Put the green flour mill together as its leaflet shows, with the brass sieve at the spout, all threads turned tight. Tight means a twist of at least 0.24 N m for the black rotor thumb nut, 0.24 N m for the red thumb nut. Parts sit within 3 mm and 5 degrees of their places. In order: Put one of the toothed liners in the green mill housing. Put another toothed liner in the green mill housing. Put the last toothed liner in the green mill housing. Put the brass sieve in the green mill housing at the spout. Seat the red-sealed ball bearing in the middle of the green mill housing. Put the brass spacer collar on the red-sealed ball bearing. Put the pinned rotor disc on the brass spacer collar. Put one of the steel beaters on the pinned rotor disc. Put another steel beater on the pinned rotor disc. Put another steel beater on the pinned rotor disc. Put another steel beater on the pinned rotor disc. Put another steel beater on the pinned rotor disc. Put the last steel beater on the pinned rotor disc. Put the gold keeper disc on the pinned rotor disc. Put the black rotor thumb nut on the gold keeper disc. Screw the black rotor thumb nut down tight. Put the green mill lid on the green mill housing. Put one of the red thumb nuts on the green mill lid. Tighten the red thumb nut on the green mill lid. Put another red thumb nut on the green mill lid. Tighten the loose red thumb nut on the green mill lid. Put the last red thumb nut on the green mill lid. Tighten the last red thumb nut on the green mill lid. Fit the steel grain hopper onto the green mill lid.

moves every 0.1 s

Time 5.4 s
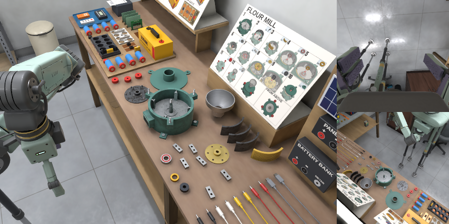C546 R432638339500600500541500409120e421621417

hold
B502499502
B509496508
B519492517
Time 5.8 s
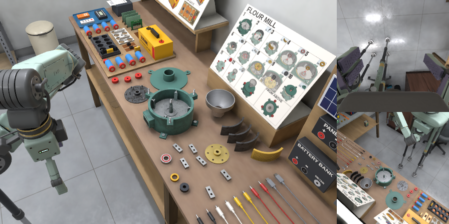C546 R435638341500600500542500409120e422621418

B528488526
B537485533
B544482539
B551480546
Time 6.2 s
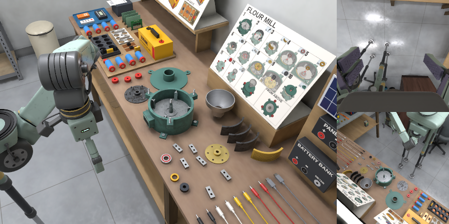C546 R453638355500600500552500414120e431621429

B556478551
B559477554
B562476556
B565475559
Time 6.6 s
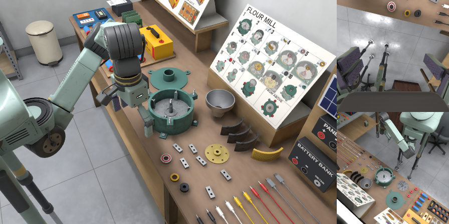C546 R478638381500600500565500424120e444621450

B564475558
B562476556
B559477554
B554479550
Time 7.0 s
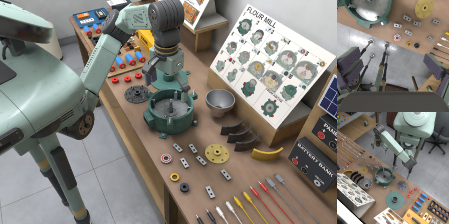C546 R499639411500600500577500436120e454621474

B550480546
B542483538
B535486532
B526489524
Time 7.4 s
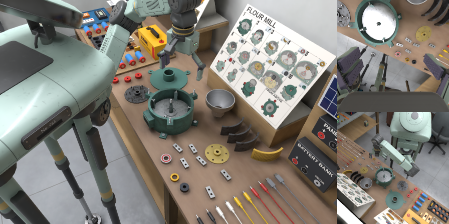C546 R509639431500600500583500444120e458621492

B517493515
B508497507
hold
hold
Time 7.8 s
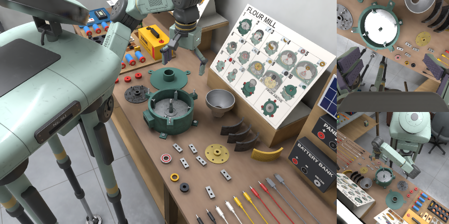C546 R511638437500600500584500446120e459621497

hold
hold
hold
hold
R506505497500501500460
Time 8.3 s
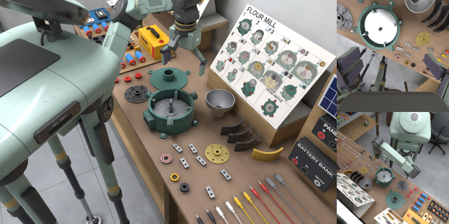C546 R511639437500600500584500446120e459621496

R515511494500503500460
R528521488500505500460
R539529483500508500460
R546534480500510500460
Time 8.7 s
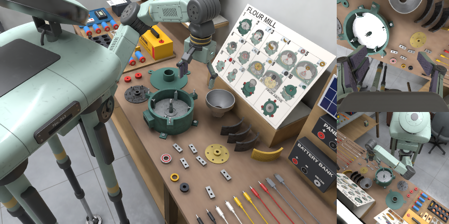C546 R524649431499600500579501439096e468624494

R548536479500512499460
R548536479500513499460
R550537478500513499460
R550537478499513499460
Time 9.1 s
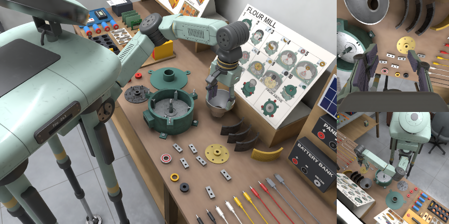C546 R545664422499600500566501425059e486631486

R550538478500514498461
R549537479500513498500
R548537479500512499500
R543534482500509499500
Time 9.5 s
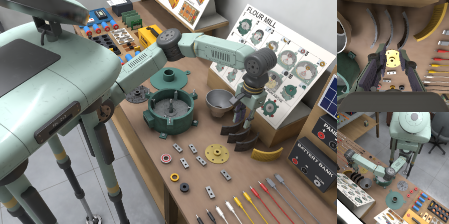C546 R566680413498600500551501414025e501640475

R536531485500507498500
R522525490499504498500
R510520496
R503512500
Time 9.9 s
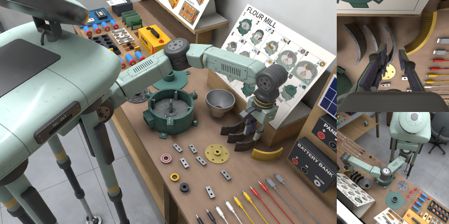C546 R574690410499600500547500412024e508646469

hold
R500500500
hold
R500501500
R500507499
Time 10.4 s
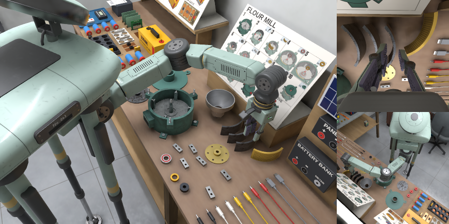C546 R574690410500600500547500412024e508647469

R501513497
R501517498
R500516499501501500476
R500510500
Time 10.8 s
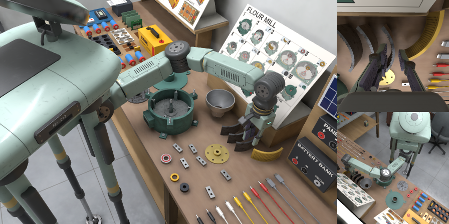C546 R574697409500600500547500412024e508649469

R500504500500500500500
hold
hold
hold
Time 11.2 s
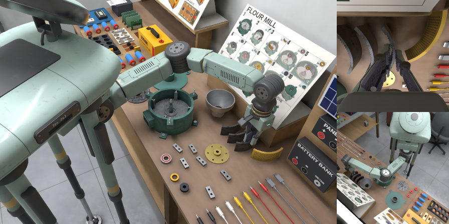C546 R574698409500600500547500412010e508650470

R500498500
R500492500
R497482501
R486471505
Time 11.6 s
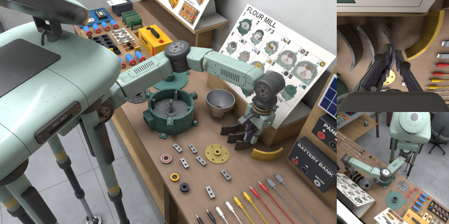C546 R574694409500600500547500412010e508648469

R473463510
R461462514
R454465516
R451468518
